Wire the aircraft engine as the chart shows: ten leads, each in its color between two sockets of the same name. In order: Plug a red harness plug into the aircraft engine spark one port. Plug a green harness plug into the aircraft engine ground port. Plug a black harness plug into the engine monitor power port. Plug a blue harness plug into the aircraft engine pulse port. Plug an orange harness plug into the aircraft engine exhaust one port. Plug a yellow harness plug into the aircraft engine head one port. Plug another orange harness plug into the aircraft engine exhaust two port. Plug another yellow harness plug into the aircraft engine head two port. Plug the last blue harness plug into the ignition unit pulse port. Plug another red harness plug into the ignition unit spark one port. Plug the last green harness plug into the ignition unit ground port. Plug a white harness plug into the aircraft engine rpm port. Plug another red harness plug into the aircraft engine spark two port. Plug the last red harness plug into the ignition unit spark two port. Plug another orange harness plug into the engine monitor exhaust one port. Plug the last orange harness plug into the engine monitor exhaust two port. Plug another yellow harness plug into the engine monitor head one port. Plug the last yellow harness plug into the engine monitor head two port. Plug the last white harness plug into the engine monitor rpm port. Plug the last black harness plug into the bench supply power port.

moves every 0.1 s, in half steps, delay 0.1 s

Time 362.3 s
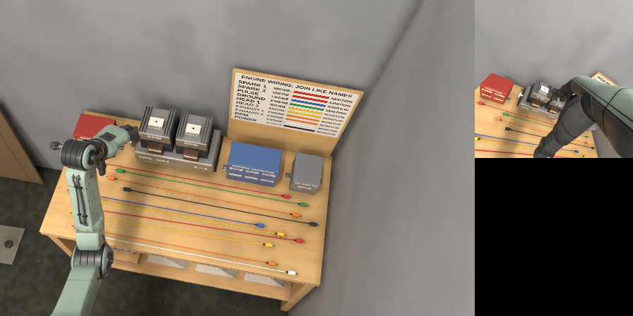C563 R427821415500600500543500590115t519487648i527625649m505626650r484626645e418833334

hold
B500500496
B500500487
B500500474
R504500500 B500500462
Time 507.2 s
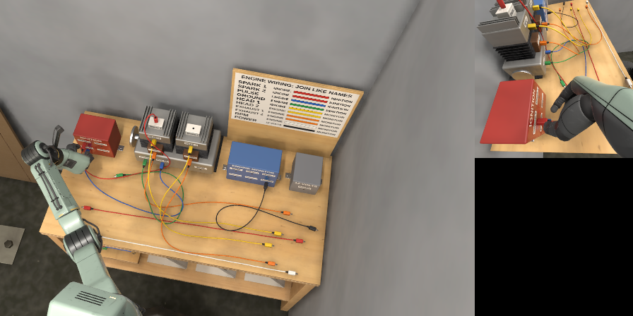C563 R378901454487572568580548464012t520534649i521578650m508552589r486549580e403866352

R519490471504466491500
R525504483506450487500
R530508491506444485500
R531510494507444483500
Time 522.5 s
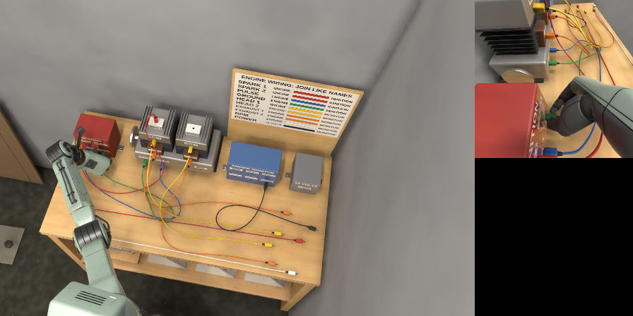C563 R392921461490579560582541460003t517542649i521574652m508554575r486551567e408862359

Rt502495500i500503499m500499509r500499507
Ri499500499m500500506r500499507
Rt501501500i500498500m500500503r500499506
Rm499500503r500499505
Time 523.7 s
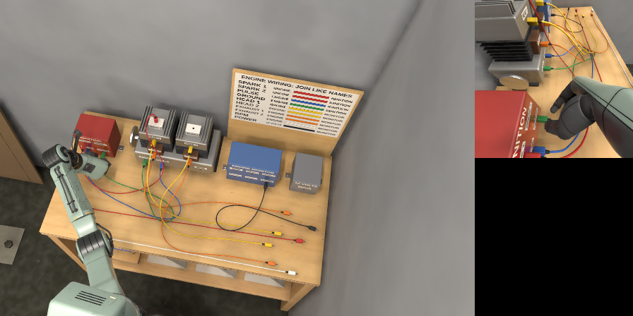C563 R392911451488579561583541463009t520537649i521576650m508552590r486549579e411873350

R509450458504476495500
R509448458504472495500
R508448457506468496500
R509446454507462494500
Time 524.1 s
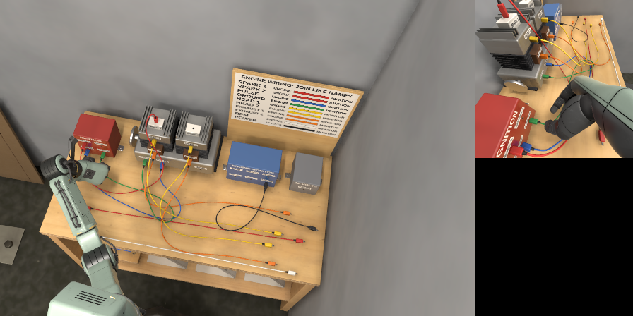C563 R393900442478577560590540481009t520537649i521576650m508552590r486549579e415882340

R513444451509458493500
R512448446509452493500
R514454443510448491500
R513460440512446492500
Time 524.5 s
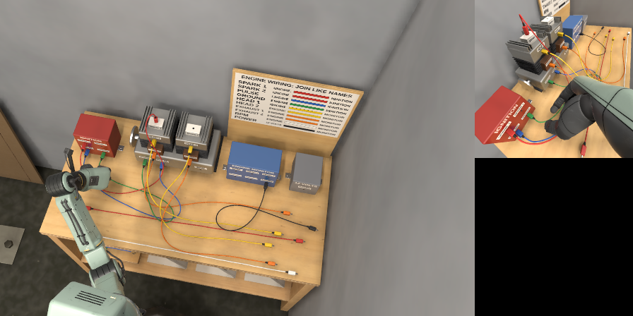C563 R395888430462574555592536515009t520537649i521576650m508552590r486549579e422891330

R514470438512444492500
R514482438512444492500
R514494438509442493500
R513506440509442493500
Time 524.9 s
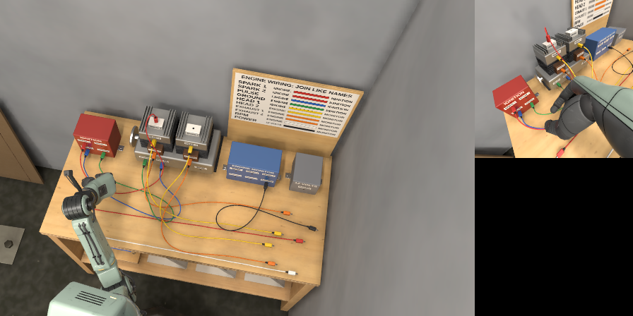C563 R397882415445573541578527556009t520537649i521576650m508552590r486549579e432898317

R513516440511444494500
R511530439511444494500
R511542439511444494500
R511554439511444494500
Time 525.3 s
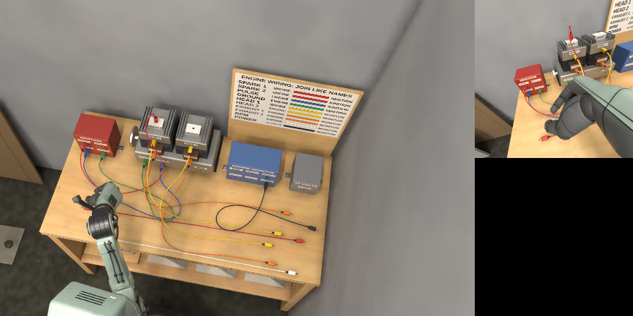C563 R399887401436574520548518586009t520537649i521576650m508552590r486549579e442903300

R509566439511444494500
R508576440511444494500
R509586443509446493500
R507588453509456495500
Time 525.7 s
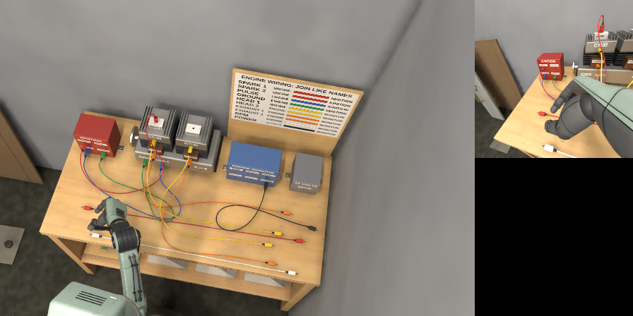C563 R401903386436577499507508599009t520537649i521576650m508552590r486549579e446905283

R504584465506466496500
R503568477503480497500
R502550490501492498500
R502530496
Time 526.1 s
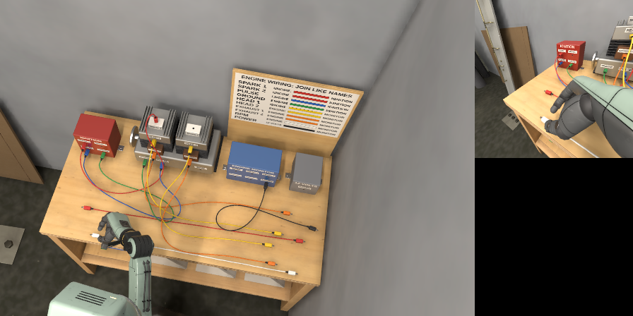C563 R402919379439578488485504599009t520537649i521576650m508552590r486549579e446904275

hold
R500502500500500500500
hold
hold
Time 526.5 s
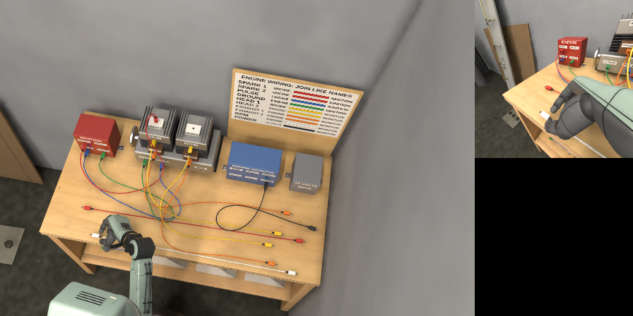C563 R402922379439579488485504599009t520537649i521576650m508552590r486549579e446904274

R489504504
R474510510501498498500
R468520514
R470526513
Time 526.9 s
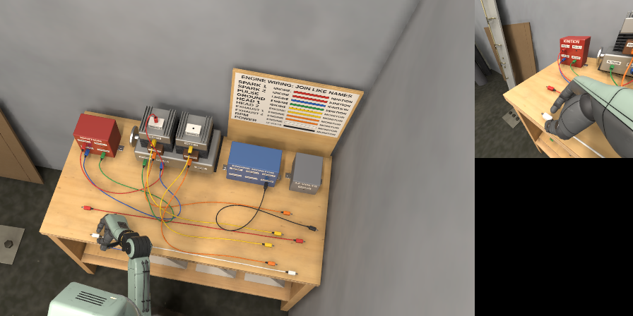C563 R398925381440579487484504599009t520537649i521576650m508552590r486549579e447904276

R482526507500500500500
R495524502
R500516500
hold
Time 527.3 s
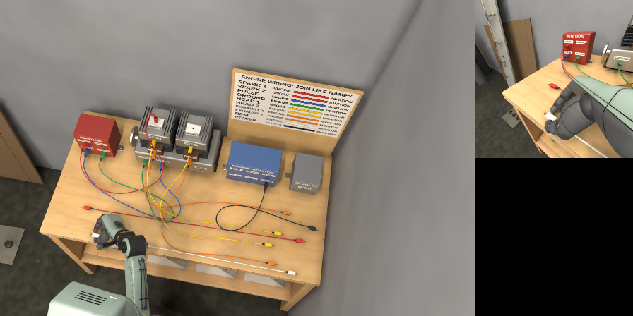C563 R395929382440579487484504599008t520537649i521576650m508552590r486549579e447904277

hold
Rt500502500i500498500
Rt500505500i501495500
Ri500495500
Rt499505500i500494500
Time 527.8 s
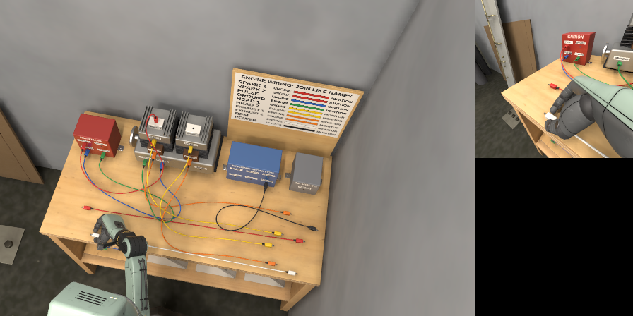C563 R395929382440579488484503599005t520539649i522573651m508552590r486549579e447904276

Rt499503499i500497499
Rt500507497i501492497m500500498r500500498
Rt501512496i502488496m500499496r500500496
Rt501513496i502488496
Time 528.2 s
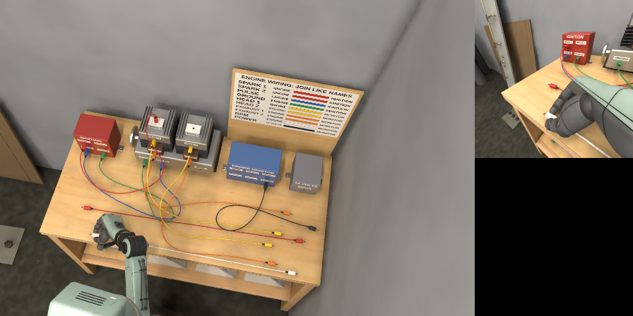C563 R395929382440579487484504599002t520541648i522570650m508553588r486549578e447904276

Rm500500496r500500497
Rm500500496r500500497
Rm500500496r500500497
Rm500500496r500501497
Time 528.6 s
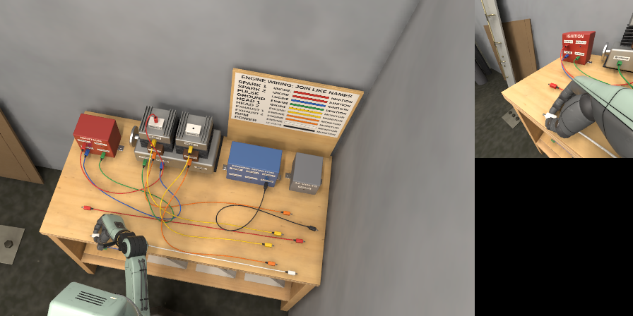C563 R395929382440579487484504599000t520542648i522570650m508552583r487549574e447904276

Rm500500496r500501497
hold
R500500500m500501497r500501497
R500490500
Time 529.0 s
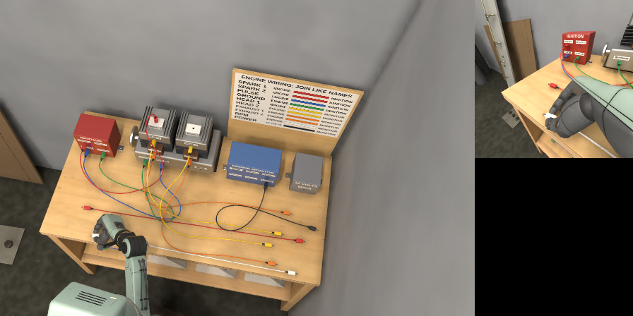C563 R395929382440579487484504599000t520542648i522570650m508552579r486550570e447905276

R500478500
R500466500t501508498i501493498m500501498r500501499
R500462500t501504499i500496499m500501499
R498468499m500500501r500500501
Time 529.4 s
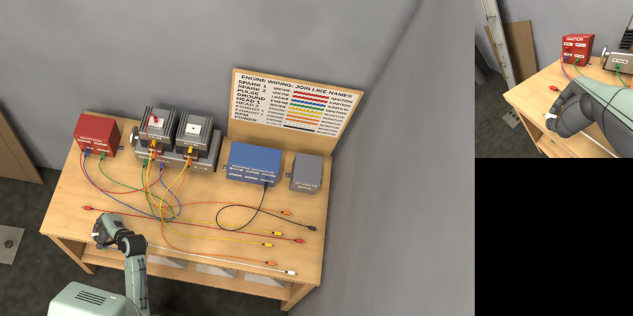C563 R395924382440579487484504599001t519542648i522570650m508554576r486551568e447905278

R498478499t502505499i501494498
R500488500t502504499i501495498
Rm500500501r500500501
Rt501505499m500500501
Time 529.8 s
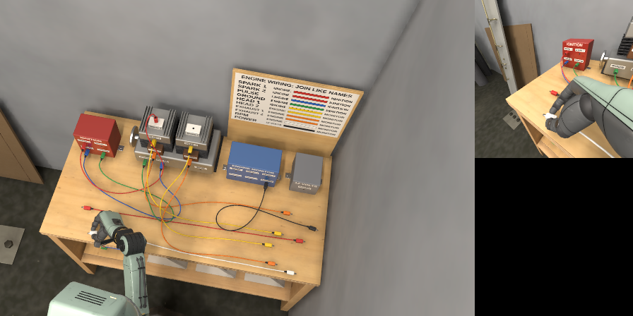C563 R395920382440579487484504599002t520541648i522571650m508554577r486551569e447905279

hold
R500496500500502500500t501507498i501493498m500500501
R501484498500510500500t502512496i502488496
R503470497503522499500t502515495i502485495m500500499r500500499
